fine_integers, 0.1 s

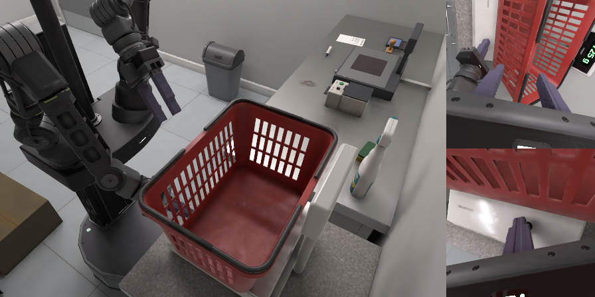R 546 -114 55, 64 38 -67, 51 -86 0, 0. L 458 -61 356, 67 -17 -72, 73 0 69, 60. Camera 879 -468 807, -38 59 -71, 84 54 0
54604,-11394,5498,-25956,-7087,-11516,0,45798,-6136,35613,17853,16647,5352,6021

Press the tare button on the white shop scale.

52619,-12396,7817,-25951,-7088,-11526,6,45737,-6158,35646,17852,16641,5365,6021
